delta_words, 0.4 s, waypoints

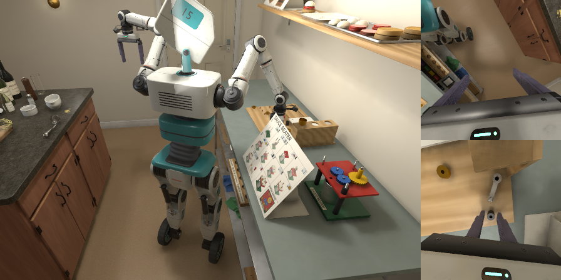R 374 801 1190, 0 100 0, -16 0 -99, 36. L -495 451 1562, 0 100 0, -94 0 35, 128. Base. Camera 835, 0 56 83, 100 1 0

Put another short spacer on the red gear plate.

R right 1 down 8 tipaway 0 L right 0 B500500500
